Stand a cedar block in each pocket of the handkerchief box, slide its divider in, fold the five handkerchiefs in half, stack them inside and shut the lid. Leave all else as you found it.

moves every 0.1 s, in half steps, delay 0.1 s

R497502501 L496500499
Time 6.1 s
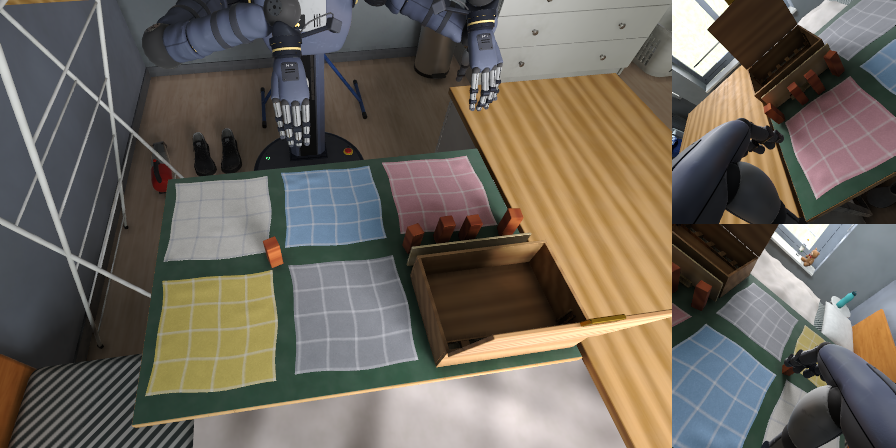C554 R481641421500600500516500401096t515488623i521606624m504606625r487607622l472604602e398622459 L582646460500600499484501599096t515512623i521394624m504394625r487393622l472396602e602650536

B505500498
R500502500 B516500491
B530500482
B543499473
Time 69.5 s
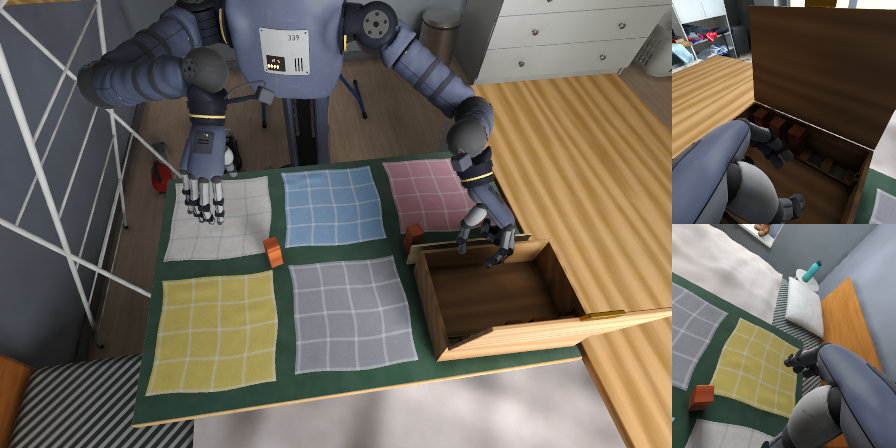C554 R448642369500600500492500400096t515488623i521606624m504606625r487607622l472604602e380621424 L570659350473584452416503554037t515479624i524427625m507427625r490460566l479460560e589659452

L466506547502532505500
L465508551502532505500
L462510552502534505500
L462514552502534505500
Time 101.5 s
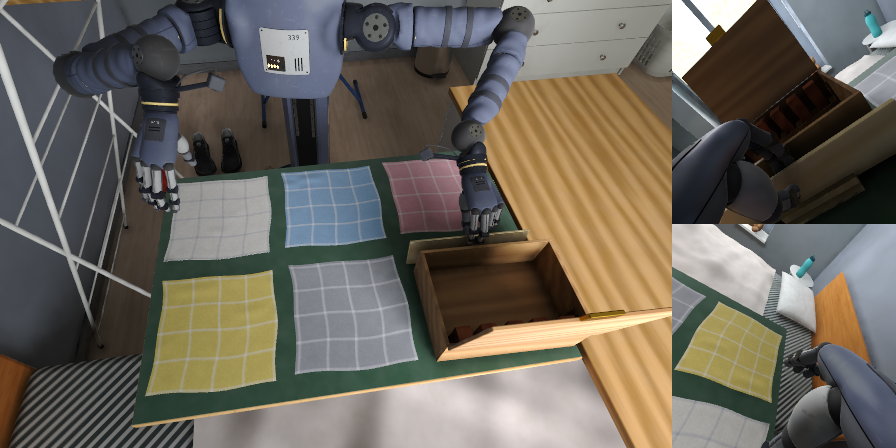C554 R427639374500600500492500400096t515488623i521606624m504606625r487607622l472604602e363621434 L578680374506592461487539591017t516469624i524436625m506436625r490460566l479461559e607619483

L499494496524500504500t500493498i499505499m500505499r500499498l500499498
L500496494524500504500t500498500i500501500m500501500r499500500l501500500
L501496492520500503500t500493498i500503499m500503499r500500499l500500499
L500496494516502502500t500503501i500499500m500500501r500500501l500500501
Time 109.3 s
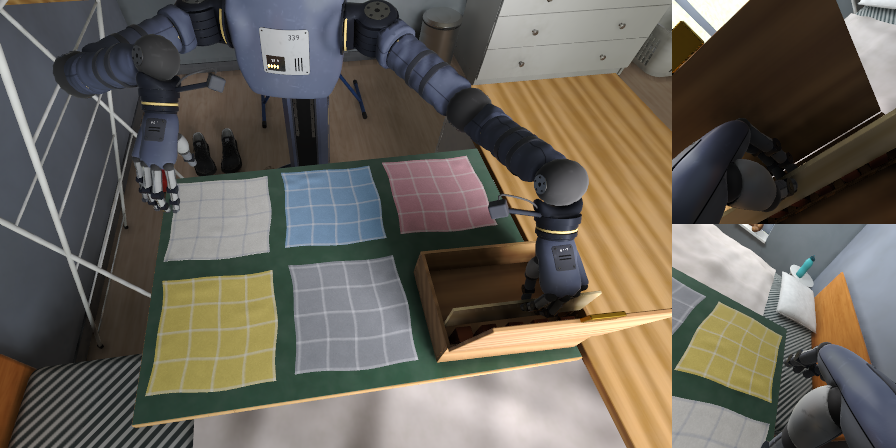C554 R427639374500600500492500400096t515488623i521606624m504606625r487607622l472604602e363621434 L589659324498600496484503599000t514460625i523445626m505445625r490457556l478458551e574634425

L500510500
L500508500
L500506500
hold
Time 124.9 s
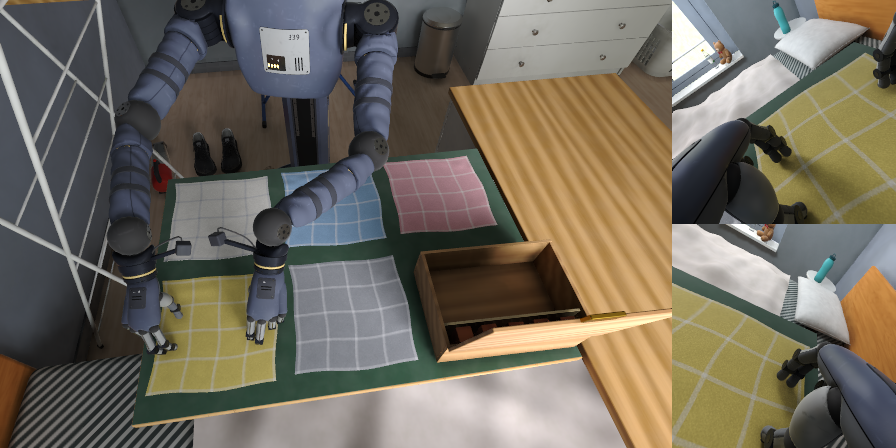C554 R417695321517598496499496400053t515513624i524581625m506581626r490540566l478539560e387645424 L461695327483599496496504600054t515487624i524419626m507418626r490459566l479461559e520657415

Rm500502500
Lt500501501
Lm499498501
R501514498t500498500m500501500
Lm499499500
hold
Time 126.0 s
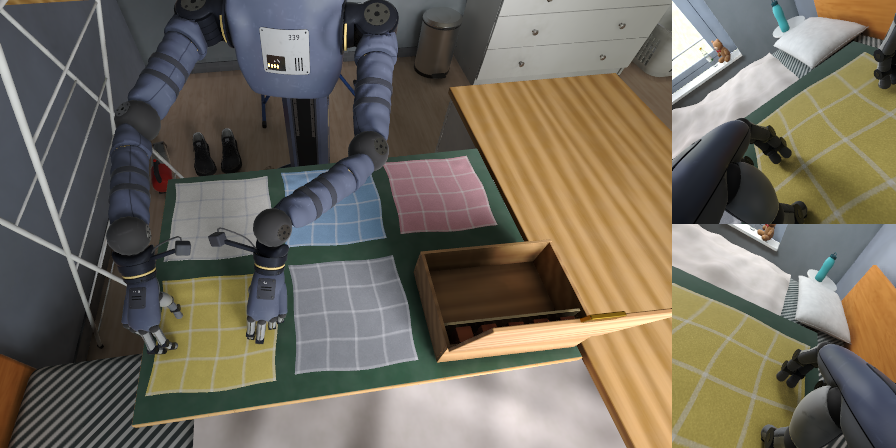C554 R417695321517598497499497400049t515515624i524579625m506579625r490540565l479539559e387645424 L461695327483599497496502600049t515486624i523423625m506421625r490459565l479461559e520657415

R501514496t502527492i499485497m499486497r500500497l500500498 Lt503470491i499515497m500514497r500500497l500500497
Rt500508498i500493499m499490499l500500498 Lt498517504i501494501m500495503r500500502l500500502
R501510504500500500500t499493504i500500501m500496501r500500497l501500498 L501504503i501488503m500489506r500500502
Rt498490505i500501502m500498502l500500498 L501506503498498499500i501490503l500500504
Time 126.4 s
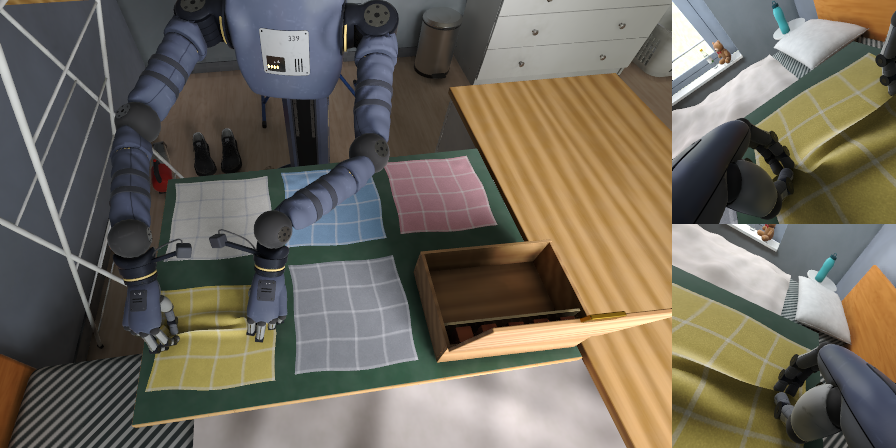C554 R418696320517598496499496400000t518548616i522561622m506565622r490540562l479540556e387645424 L461696327483598496496504600003t517455618i522438623m506436621r490459562l479461556e520658415

R499512502500502500500t499489505i500503502m500500502r499500500l501500500 Lt499514503i501498501m500491504r500500502
Rt499488504i501505502m500502502r500500503l500500502 Lt499505502i500503500m500498502
Rt499487503i501506501m500504502r500500504 L500514500
R499514502502500501500t499487503m501505503r500499503 L500516500t499505501
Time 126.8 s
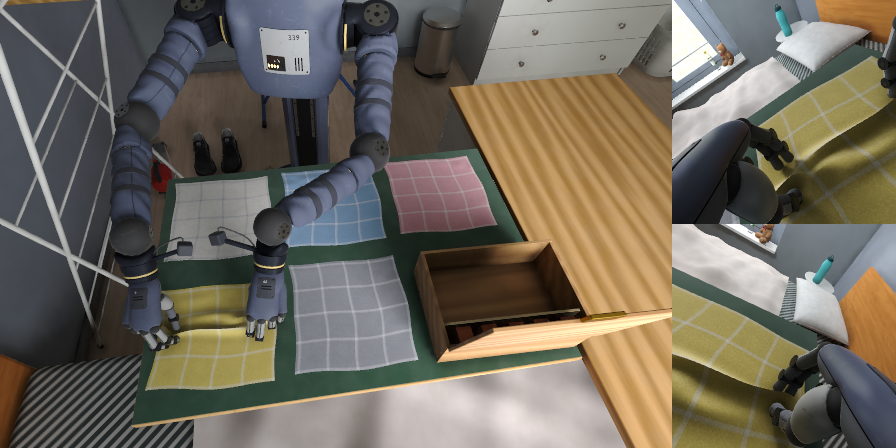C554 R418696321517598494499494400013t516536622i523564625m506565623r490540561l479540555e386646424 L461695327483598494496505600030t515474624i524428626m506429625r490460566l479461560e521658415

Rt499486502m501505502r500500502l500500502 Lt499506501i500501500m500500501
R500516500t499485502m501506502r500500502
Rt499484502m500506502l500500502 Lt499507501
Rt499484502m500506503 Lm500501500
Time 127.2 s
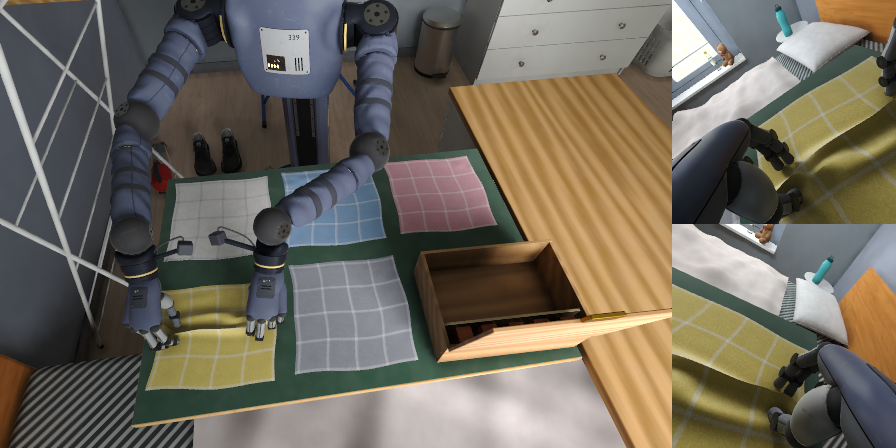C554 R418695321517598494499494400022t516531623i524569625m506567624r490540565l479539558e386646424 L461695327483598494496506600029t515474624i524431625m506429626r490460566l479461560e520658415

Rt499484502m500506503l500500501 Lt499507501
hold
Rt498487502 Lt499508501
Rm500506502
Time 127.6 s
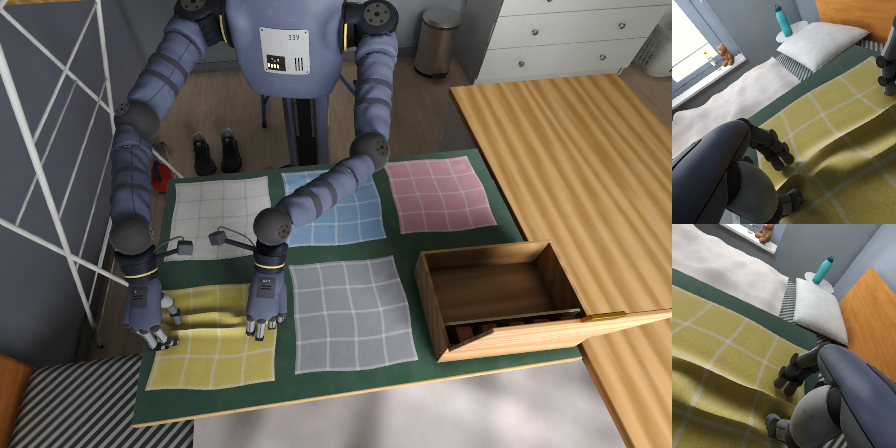C554 R418695321517598494499494400030t516524624i524569625m506568625r490540565l479539559e386646424 L461695327483598494496506600029t515474624i524431625m506430626r490460566l479461560e520658415

Lm500501499
Lt499509501
Rt499492501m500502501 Lm500501499
Rt500503500i500498500m500497499 Lt498510501
Rt501509498i500496499m500494498r500501498l500500498
Rt501512498i500495499m500493498r500500497l501500497 Lt498511502
Rt501516497i499495499m500493498 L500516500500500500500t499505501i500501500
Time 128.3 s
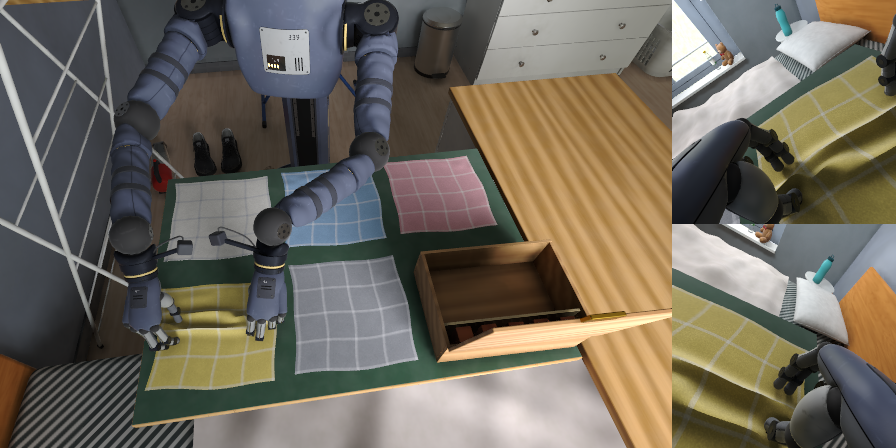C554 R418695321517598495499495400031t515522624i524567625m506569625r490540565l479540559e387645424 L461695327483598494496505600028t515474624i524431625m506431625r490460566l479461560e520658415

R499516497498500499500t502522494i499492498m500492497r500500497l501501498 Lt500496499i500504499m500503499r500500499l500500499
Rt502525492i499490497m499490496r500500497l500500498 L500518500t501487497i499508498m500507498r500500497l500500497
Rt502516494i499491498m499490497l500500498 Lt502476492i499513496m500512496
R498510499t500504499i500496499m500494499r500500497l500500498 L501516498498500499500t503476492i499511497r500500497l501500497
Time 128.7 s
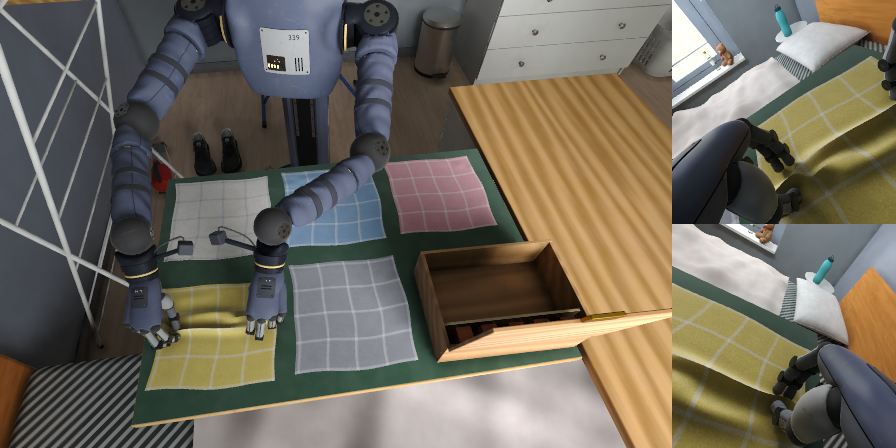C554 R418696321517598494499494400001t517543619i523558623m506560622r491540561l479540556e386646425 L461695327483598494496505600023t515472623i523435625m506434624r490460565l479461559e521659415

R498510499500500500500t500506498i499495499m500494499l500501498 L502512494t503474489i499511496m499511496r500500497l501499498
R497512501t501509497i499493498m500493499r500501497l500501498 Lt502482492i499510497m499509497l501499498
R499512502500500500500t500508497l500501498 L502508501i498511497m499509498r500500497l500500498
Rt501514494i499490497m499490497 L500510500500498500500t502482491i498512496m500509497r500500497l500500498
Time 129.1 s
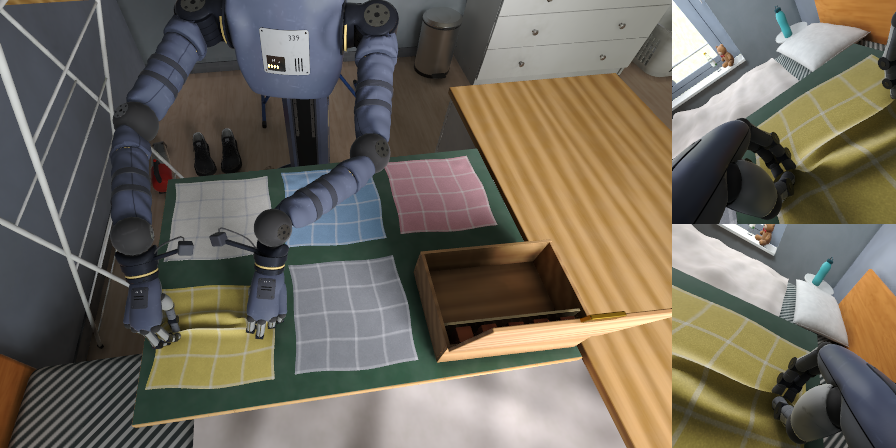C554 R418696321517598493499493400000t517544620i523557623m506557622r491540558l479541553e385646425 L461696327483598493496506600000t517455619i523442623m506443621r490460561l479460556e521659416

Rt502520490i498486495m499487495r499501499l500501499 Lt502481490i498514495m500510497l500500498
R499516502t502521490m499487495 L500514500t502480490i498515495r500499497l500499498
Rt502522489i498486494m500486494r499501499 Lt502479490m499510496l500499498
R497516501502502501500i498486494m500486494r500502499 Lt502478489i497515494m499511496
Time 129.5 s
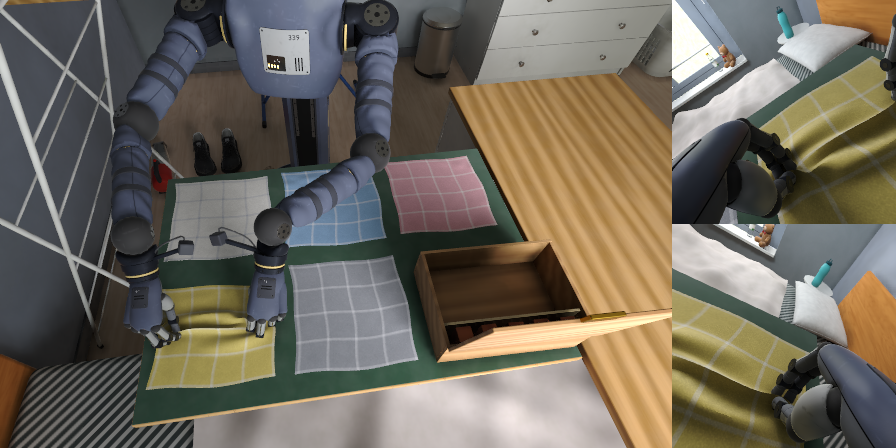C554 R418696321517598492499492400000t517544620i522556624m505556623r490541557l478542551e385646425 L461696327483598492495507600000t517455620i524442624m506445622r490459558l479460553e521659416

Rt502523488i498485494m500485494 Li497516494r499499499l500499499
Lt502477488m500511495l500499499
R501516503 Li497517493r499499499
Rt501524487i497484493m497485493 Lm500511495r500499499
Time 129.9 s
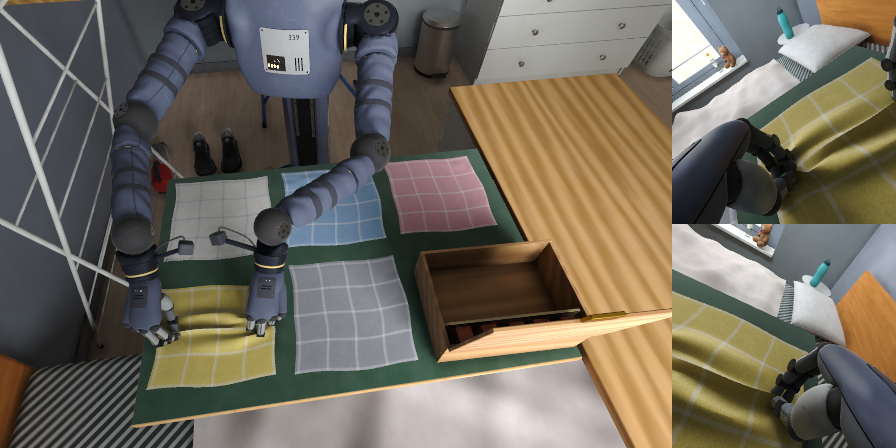C554 R417696321517598492498492400000t518544621i524556624m508555623r490543556l478542551e385646425 L461696327483598492495507600000t517455620i523442625m505446622r490458557l478458551e521659416

Rt501525487 Li497518493
R502514501 L500514500t502476487
R502508501504498499500t501525487 L500508500503502499500r500499500
R502502501504496499500 L499502502m500512495
R502492501503496499500 L501492503i497519492m500512494
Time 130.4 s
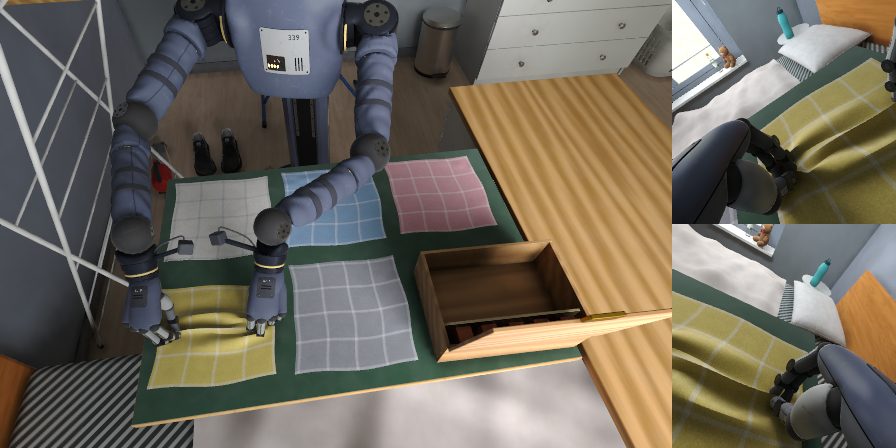C554 R417696321517598492499493400000t519544621i525556624m509555624r490543556l478542551e385646425 L461696327483598492496507600000t517455621i523442625m505447622r490457556l478458551e521659416

R501482503503496499500i495484493 L501482503500502500500t502475486
R499472502 L500472500500502500500t502478489i497518493m500510495
R500468500500498500500t500518492i497487495m496489495l500500499 L499468502t501483492i498515494m500507496
R498468499t499511496i500491497m497493497r500501499 L499466502t500491497i499512496m500503499r500499499l500500499
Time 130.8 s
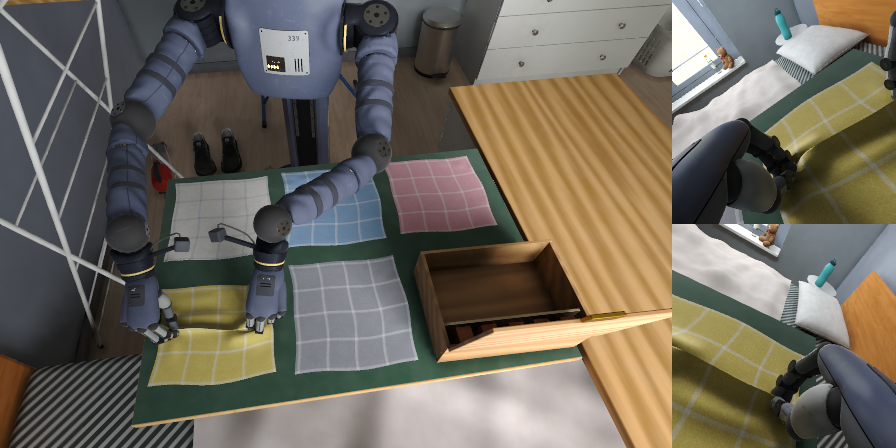C554 R417692321517598495501494400000t518543621i522556625m509554624r490543556l478542551e385645425 L461692327483598493497507600000t517453621i523442626m506449622r490457556l478458551e522658415

R498464499t499509498i501492498m498494498 L499464502t499493498i499511497
R499458502 L501460503i498511496
R499454502t498509497m500495498 L501454503t499492497
R499450502t498510496i498491497m500494497 L501448503i497511496r500501500l500500501
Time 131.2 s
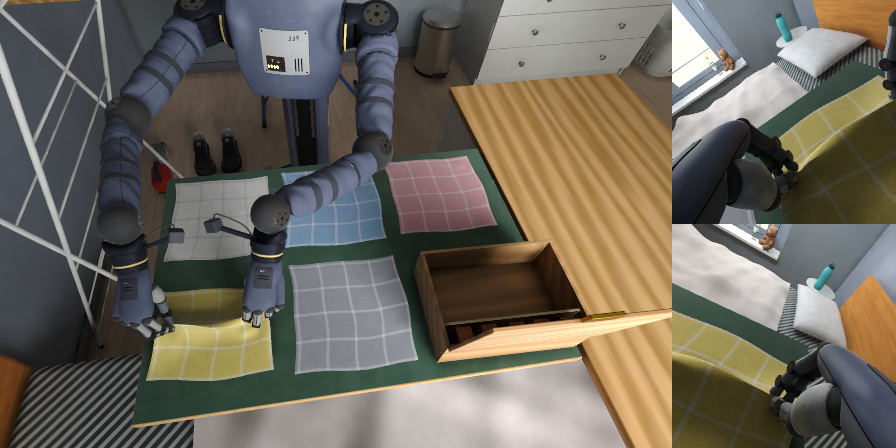C554 R417685321517598494502494400000t519543622i524556626m506552624r490544555l478542550e383641424 L461685327483598493497506600000t518453622i524443626m506448623r490456555l478458550e522655414

R499448502 L499448502
R499448502m499494497r499500500 L499448502
R499448502t498511496 L499448502l501500500
R499448502 L499448502
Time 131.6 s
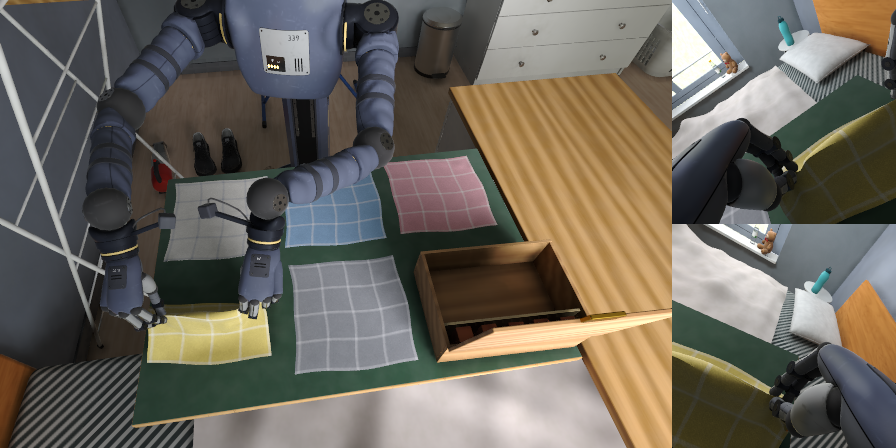C554 R417674321517598494502494400000t519543623i524556626m507552624r490544555l478542550e382636424 L461674328483598493497506600000t518453622i524442626m506448623r490457555l478458551e522651412

R499452502 L499450502e501470492
R499456502 L499456502
R499462502i498490496 L500462500
R500468500 L499470502
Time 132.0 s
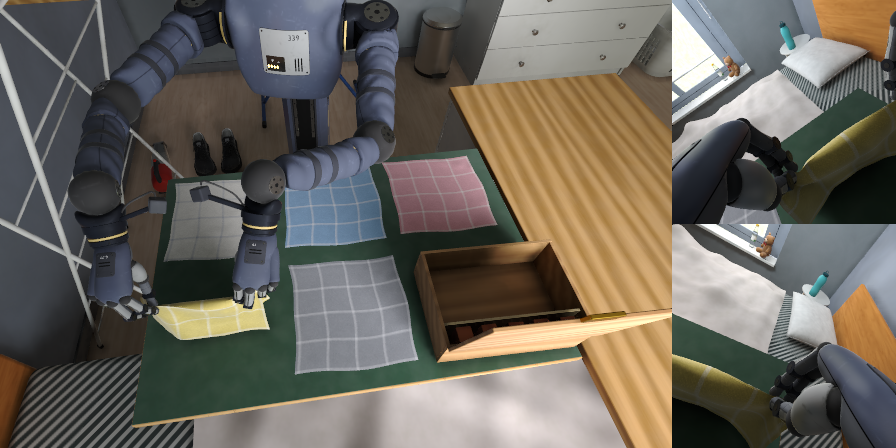C554 R417664322517598494502494400000t519543623i524556626m506551624r489544555l478542550e382631424 L461663328483598493497506600000t518453622i524442626m506448623r490457555l478458551e522645411

R502478501 L499478502
R502488501 L500488500
hold
hold
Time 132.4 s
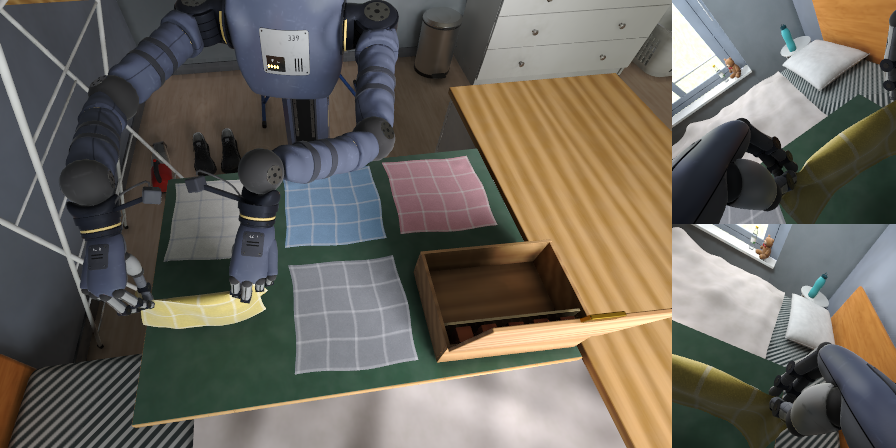C554 R417658322517598495502494400000t519543623i525555626m506551624r489544555l478542550e382628423 L461658328483598493497506600000t518453622i524442626m506448623r490457555l478458551e521642410

hold
hold
hold
hold
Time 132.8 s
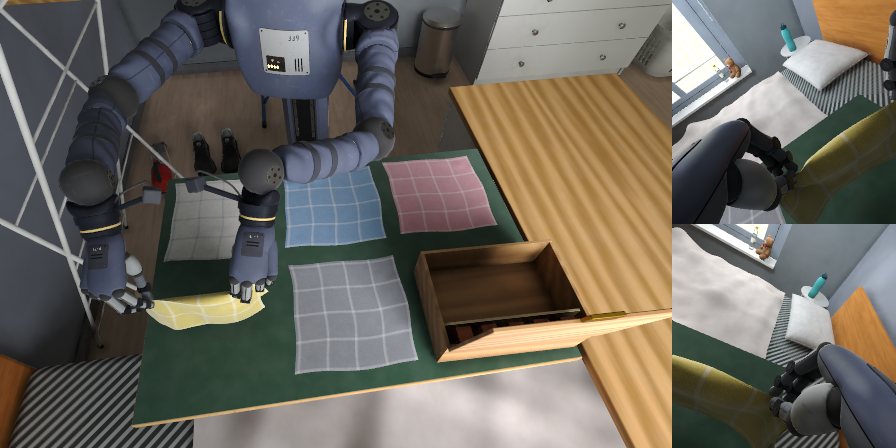C554 R417658322517598495502494400000t519543623i525555626m506551624r489544555l478542550e382628423 L461658328483598493497506600000t518453622i524442626m506448623r490457555l478458551e521642410

hold
hold
hold
hold
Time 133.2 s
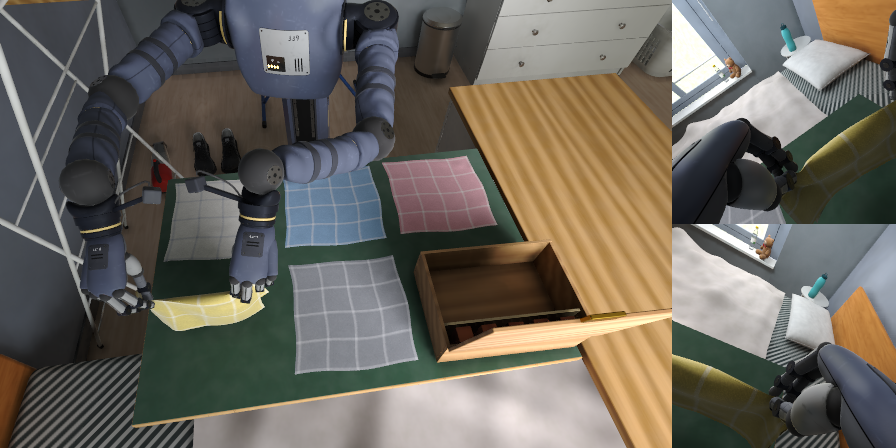C554 R417658322517598495502494400000t519543623i525555626m506551624r489544555l478542550e382628423 L461659328483598493497506600000t518453622i524442626m506448623r490457555l478458551e521642410

hold
hold
hold
hold
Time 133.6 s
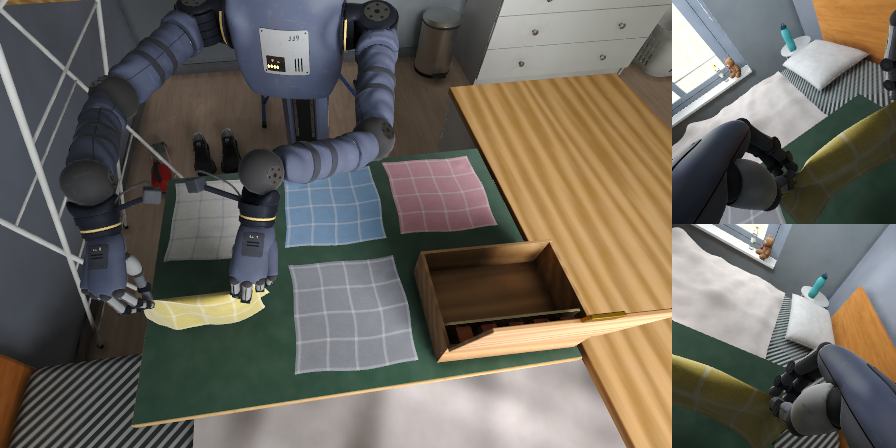C554 R417659322517598495502494400000t519543623i525555626m506551624r489544555l478542550e382628423 L461659328483598493497506600000t518453622i524442626m506448623r490457555l478458551e521642410

hold
hold
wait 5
R500500513500496500500 L499500515501502498500
R499500527499494502500 L499500527499504497500
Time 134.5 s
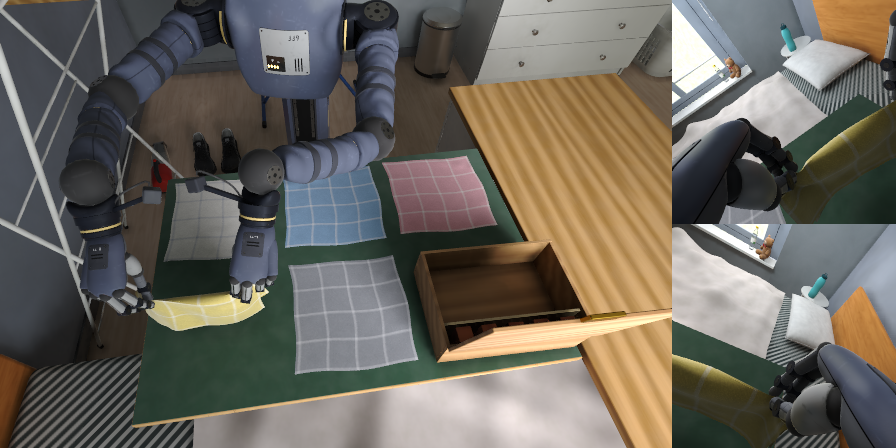C554 R417658322517598495502494400000t519543623i525555626m506551624r489544555l478542550e382628423 L461658328483598493497506600000t518453622i524442626m506448623r490457555l478458551e521642410

R497500539497492503500 L499500540497506497500
R499498544497490503500 L499500546497506497500
R500500547499488504500 L500500549499506496500
R502500549499488504500 L500500549499506496500
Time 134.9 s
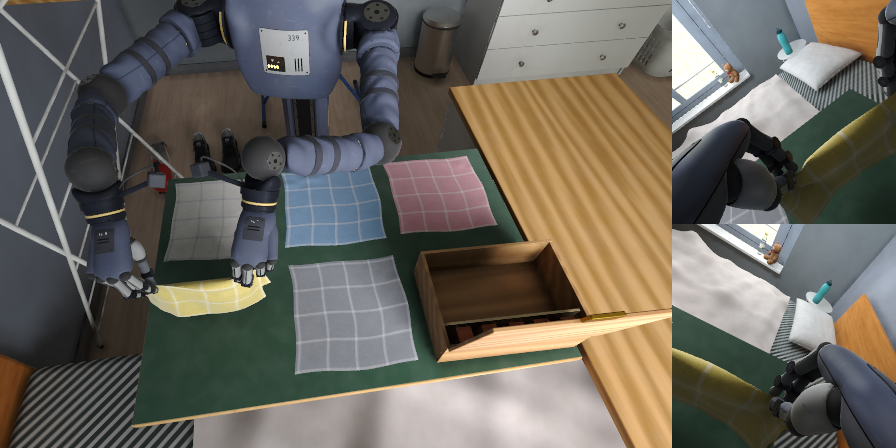C554 R417658330516599494509492401000t519543623i525555626m506551624r489544555l478542550e373630427 L460659337485599492501508600000t518453622i524442626m506448623r490457555l478458551e525646411

R500502547497488503500 L499502546497506497500
R500502542497488501500 L497502544497506497500
R499506538497490501500 L499506540499506497500
R498510535497492501500 L500510536499504497500e519512507
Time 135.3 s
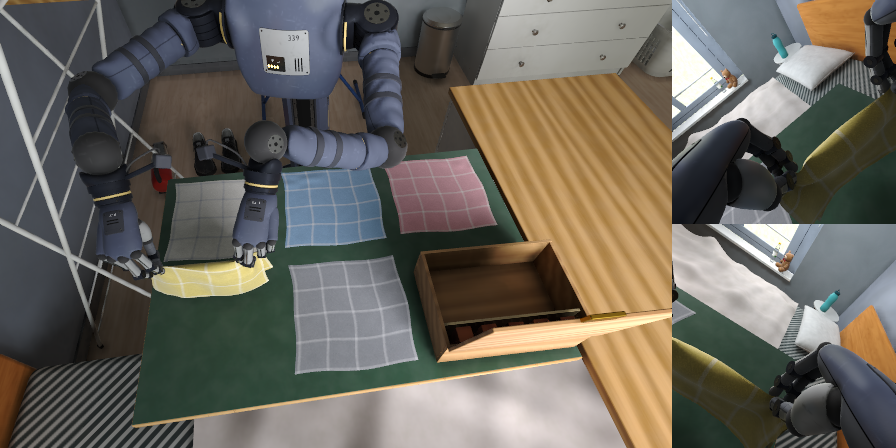C554 R417659340514599493517490402000t519543623i525555626m506551624r489544555l478542550e365633433 L460659346488599490506510599000t518454622i524443626m506448623r490457555l478458551e529650412

R499514534497492501500e475518523 L499516534496504499500e519514507
R499518532497494501500 L499518532496504499500
R499518527497494501500 L499518527
R496516522498496499500 L497514520498502499500
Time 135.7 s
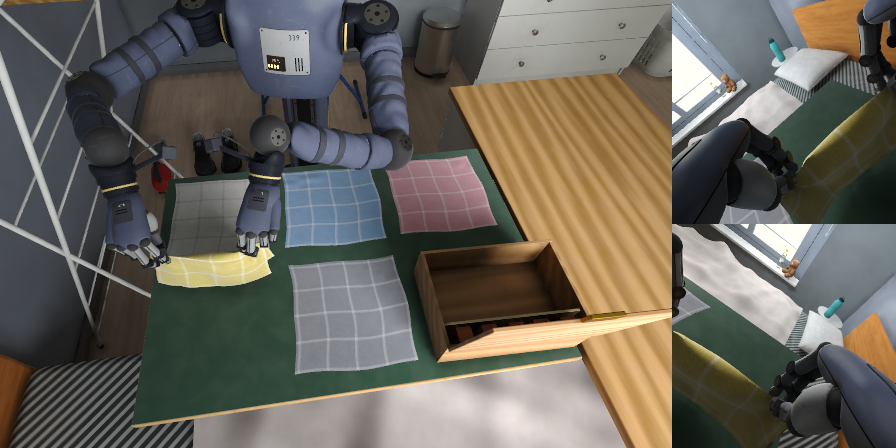C554 R417662347513599491522488403000t518543623i525555626m506551624r489544555l478542550e359636438 L460662353488599488509513599000t518454622i524443626m506448623r490457555l478458551e533654414

L496508511
R496504505
hold
R500500500
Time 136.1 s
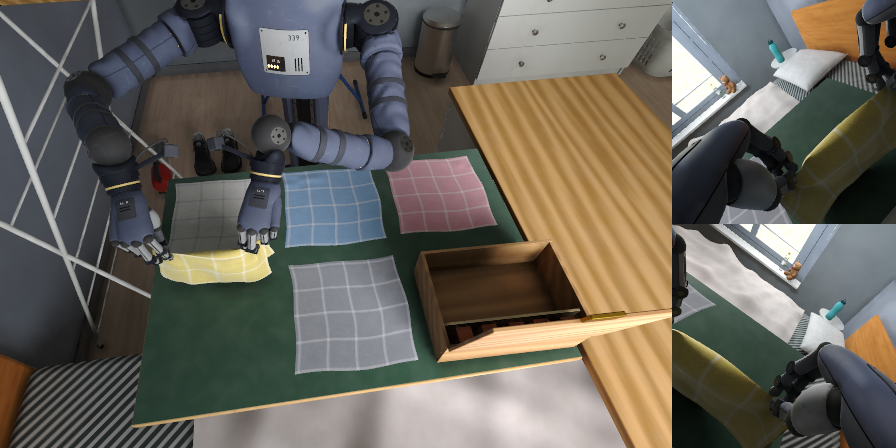C554 R416664349514599490523487404000t518543623i525555626m506551624r489544555l478542550e357637440 L460664356488599488509513599000t518454622i524443626m506448623r490457555l478458551e534656415

hold
hold
hold
hold
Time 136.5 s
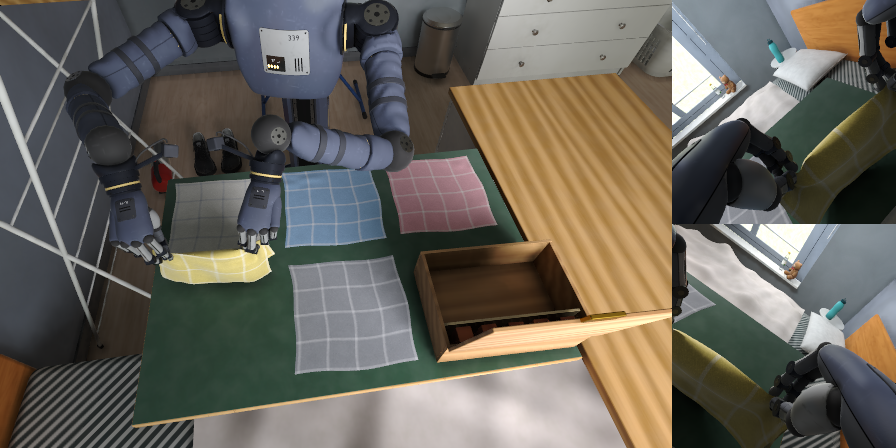C554 R416664349514599490523487404000t518543623i525555626m506551624r489544555l478542550e357637440 L460664355488599488509513599000t518454622i524443626m506448623r490457555l478458551e534656415

R501508496498500499500 L501508498
R500516494 L500516494498500499500
R500526489496500499500 L501524490496500499500
R500528487494500498500 L500528487496500501500
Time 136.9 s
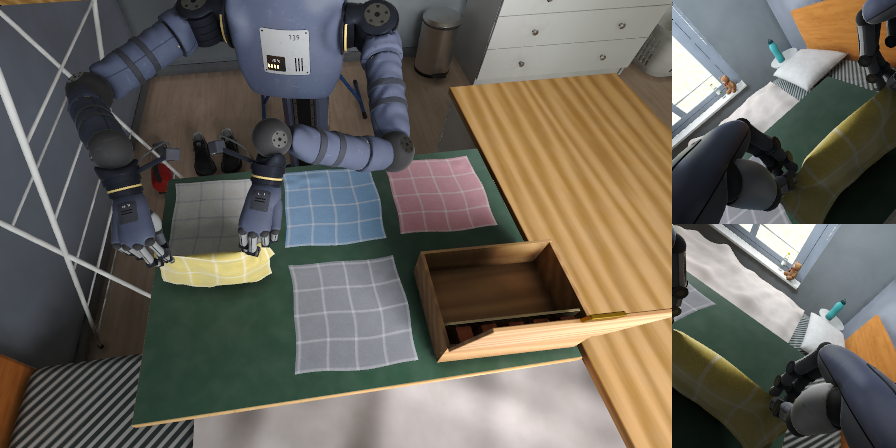C554 R416666348514598489523486404000t518543623i525555626m506551624r489544555l478542550e357638440 L460666355489598487509514599000t518454622i524443626m506448623r490457555l478458551e534657415

R502530488494500500500 L501530485494500500500
R503530486494500500500 L503532486493500502500
R503530484494500498500 L503530486493500502500
R502530484496500499500 L503528484
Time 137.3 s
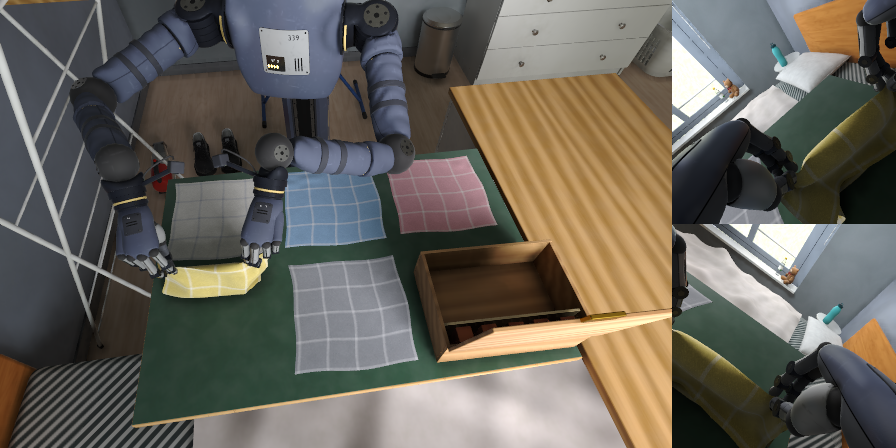C554 R417672345515598485523482404000t518543623i525555626m506551624r489544555l478542550e358641440 L460672351488598483509518598000t518454622i524443626m506448623r490457555l478458551e536660417

R503528484496500499500 L502528482496500501500
R502528482494500500500 L503528480494500500500
R504528478494500500500 L505528479494500500500
R504528476494500498500 L504528476494500500500
